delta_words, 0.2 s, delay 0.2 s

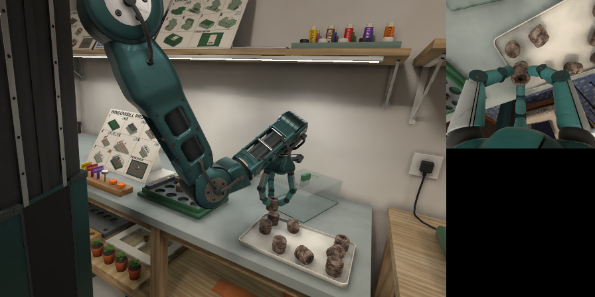R 175 318 703, 0 100 0, 5 0 -100, 29, tips 0 -23 152, 20 11 152, -20 12 152. Base. Camera 421, 2 24 97, 100 -7 0

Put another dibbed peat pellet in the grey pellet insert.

R left 74 down 6 away 70 tipaway 0 close 14t500508497i489494495m510495495 B500500500
